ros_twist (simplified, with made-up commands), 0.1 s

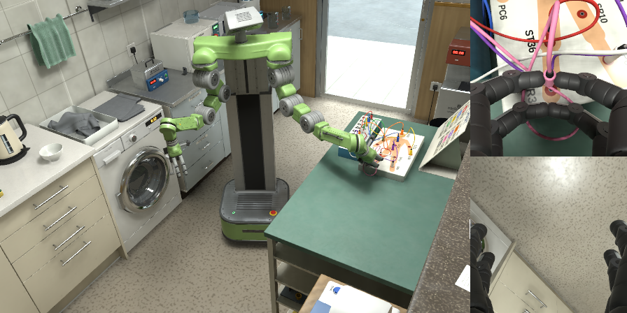R 396 -342 818, -2 3 -100, 87 48 0, 126, tips 18 -74 147, 18 74 147, -18 74 147, -18 -74 147. L 424 638 862, -50 42 -76, 65 76 0, 7, tips 18 12 131, 18 -11 131, -18 -7 130, -18 6 130. Base. Camera 2125 267 2111, -81 -14 -57, -11 99 -9

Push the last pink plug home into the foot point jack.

right_twist: {linear: {x: 0.000, y: 0.000, z: 0.000}, angular: {x: 0.00, y: 0.00, z: 0.00}}
right_gripper: {position: 0.126}
right_thumb: {thumb_x: 0.000, thumb_y: 0.000, thumb_z: 0.000}
right_index: {index_x: 0.000, index_y: 0.000, index_z: 0.000}
right_middle: {middle_x: 0.000, middle_y: 0.000, middle_z: 0.000}
right_ring: {ring_x: 0.000, ring_y: 0.000, ring_z: 0.000}
left_twist: {linear: {x: 0.000, y: 0.000, z: 0.000}, angular: {x: 0.00, y: 0.00, z: 0.00}}
left_gripper: {position: 0.000}
left_thumb: {thumb_x: 0.000, thumb_y: 0.000, thumb_z: 0.000}
left_index: {index_x: 0.000, index_y: 0.000, index_z: 0.000}
left_middle: {middle_x: 0.000, middle_y: 0.000, middle_z: 0.000}
left_ring: {ring_x: 0.000, ring_y: 0.000, ring_z: 0.000}
cmd_vel: {linear: {x: 0.000, y: 0.000}, angular: {z: 0.00}}
